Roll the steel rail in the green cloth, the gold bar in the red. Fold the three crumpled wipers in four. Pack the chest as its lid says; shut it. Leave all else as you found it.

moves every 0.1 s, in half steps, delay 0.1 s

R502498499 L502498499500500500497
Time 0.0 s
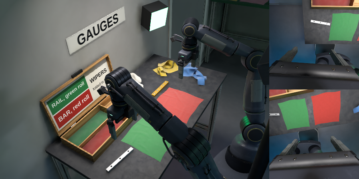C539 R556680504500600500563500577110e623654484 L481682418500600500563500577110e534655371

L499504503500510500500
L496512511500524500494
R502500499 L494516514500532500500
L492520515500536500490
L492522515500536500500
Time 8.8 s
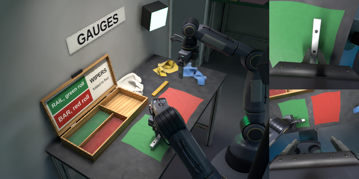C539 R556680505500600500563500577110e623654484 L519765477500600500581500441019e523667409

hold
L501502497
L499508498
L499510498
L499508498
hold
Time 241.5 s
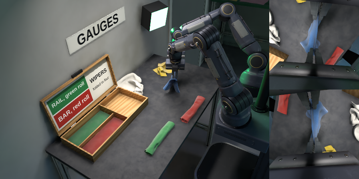C539 R555734595498599487401500516004e630650611 L551734569502599513599500484006e573633500

R469492464500518500500 L454494467500518500500
R463494458500518500500 L447494462498518501500
R457492454500520500500 L441494458500518500500
R457494454500520500500 L441494458500518500500
R459496453501518502500 L441496458500518500500
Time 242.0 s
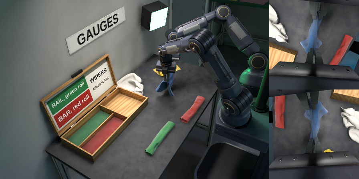C539 R545731585497599488405501532004e622651605 L537731560504599512595500468006e567634493

R458496452501518502500 L441496458498518501500
R461496453501516502500 L445498458499516503500
R462498456501514502500 L451500460501514502500
R465502457501512502500 L455500460501510502500
R465502457502512504500 L455502460502510504500
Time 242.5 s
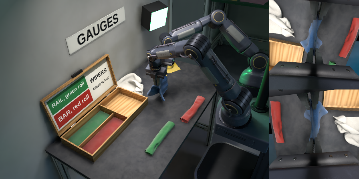C539 R533731572494599489412500547004e612654596 L520731548506599512588500453006e561636487

R464504455503510505500 L454504458503510505500
R464506455503510505500 L454506458503510505500
R466510459504510507500 L458510461503508505500
R470510463504510507500 L464510464504506507500
R474508466505508506500 L468508467502506508500
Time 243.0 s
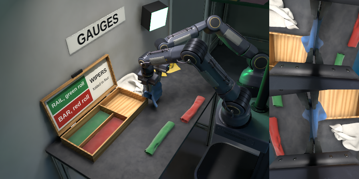C539 R523733560489599492417495555004e604657586 L508733538503599514584505445006e557639482

R479506470504504504500 L475506472501504506500
R490506485502502504500 L486504485502502504500
hold
R504498503
hold
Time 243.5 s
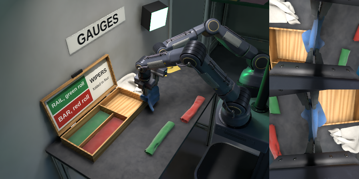C539 R519734555486599495419491558004e600659580 L503735533500599516582509443006e556639479

R503498501
hold
L502498499
hold
hold
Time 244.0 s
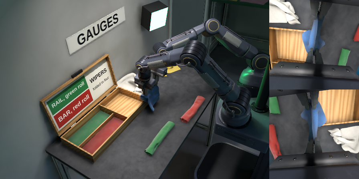C539 R519734555486599495419491558004e600659580 L503735533500599516582509443006e556639479

hold
hold
R505498502505502506500 L505498502504500509500
R507496505510502515500 L506496504510498515500
R509494504513502521500 L508496503512498519500
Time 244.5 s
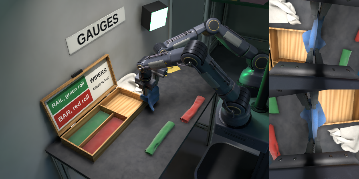C539 R519734555483598497419488558004e601658580 L504735533496598518582513444006e557639478

R510496506515502521500 L509496504515498521500
R510498506515502521500 L509498504515498521500
R512496505515502521500 L509496504515498521500
R512496505516502523500 L511498504514498524500
R512498505516502523500e520472477 L511498504514498524500
